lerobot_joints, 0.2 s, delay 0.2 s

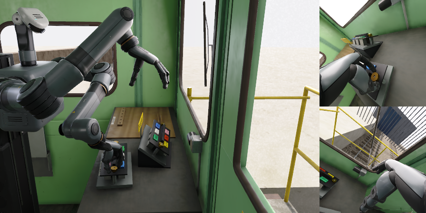R joints 80 65 -35 95 -107 99 -139, 561 -151 414, 0 0 -100, 100 0 0, 96, tips 17 -13 122, 29 106 123, 6 107 125, -18 107 121. L joints 102 -6 -93 79 89 -104 164, 426 -178 85, -1 1 -100, -47 -88 -1, 17, tips 17 -23 123, 26 -69 125, 6 -45 71, -13 -41 62. Torso joints 670. Base. Camera 655 -1095 639, -5 95 -31, 100 6 1
{"right_j1.pos": 80.5, "right_j2.pos": 64.9, "right_j3.pos": -35.0, "right_j4.pos": 94.7, "right_j5.pos": -107.5, "right_j6.pos": 99.4, "right_j7.pos": -139.2, "right_grip.pos": 100, "right_thumb_x.pos": 16.8, "right_thumb_y.pos": -12.7, "right_thumb_z.pos": 121.9, "right_index_x.pos": 29.1, "right_index_y.pos": 106.0, "right_index_z.pos": 123.5, "right_middle_x.pos": 5.6, "right_middle_y.pos": 107.0, "right_middle_z.pos": 124.6, "right_ring_x.pos": -18.0, "right_ring_y.pos": 106.8, "right_ring_z.pos": 121.1, "left_j1.pos": 101.9, "left_j2.pos": -5.5, "left_j3.pos": -93.1, "left_j4.pos": 79.1, "left_j5.pos": 89.1, "left_j6.pos": -104.0, "left_j7.pos": 164.0, "left_grip.pos": 18, "left_thumb_x.pos": 17.3, "left_thumb_y.pos": -23.3, "left_thumb_z.pos": 123.4, "left_index_x.pos": 25.5, "left_index_y.pos": -69.0, "left_index_z.pos": 124.6, "left_middle_x.pos": 5.6, "left_middle_y.pos": -44.7, "left_middle_z.pos": 71.1, "left_ring_x.pos": -13.3, "left_ring_y.pos": -41.4, "left_ring_z.pos": 62.4, "t1.pos": 669.9, "forward.pos": 0.0, "left.pos": 0.0, "turn_left.pos": 0.0}

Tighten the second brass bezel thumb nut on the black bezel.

{"right_j1.pos": 80.6, "right_j2.pos": 64.8, "right_j3.pos": -35.0, "right_j4.pos": 94.7, "right_j5.pos": -107.6, "right_j6.pos": 99.5, "right_j7.pos": -139.1, "right_grip.pos": 100, "right_thumb_x.pos": 16.8, "right_thumb_y.pos": -12.7, "right_thumb_z.pos": 121.9, "right_index_x.pos": 29.1, "right_index_y.pos": 105.9, "right_index_z.pos": 123.5, "right_middle_x.pos": 5.6, "right_middle_y.pos": 107.0, "right_middle_z.pos": 124.6, "right_ring_x.pos": -18.0, "right_ring_y.pos": 106.8, "right_ring_z.pos": 121.1, "left_j1.pos": 102.3, "left_j2.pos": -3.8, "left_j3.pos": -93.8, "left_j4.pos": 82.7, "left_j5.pos": 86.8, "left_j6.pos": -102.3, "left_j7.pos": 161.0, "left_grip.pos": 11, "left_thumb_x.pos": 17.3, "left_thumb_y.pos": -26.4, "left_thumb_z.pos": 123.4, "left_index_x.pos": 25.4, "left_index_y.pos": -66.3, "left_index_z.pos": 124.6, "left_middle_x.pos": 5.6, "left_middle_y.pos": -43.4, "left_middle_z.pos": 75.3, "left_ring_x.pos": -13.4, "left_ring_y.pos": -39.8, "left_ring_z.pos": 67.0, "t1.pos": 669.9, "forward.pos": 0.0, "left.pos": 0.0, "turn_left.pos": 0.0}
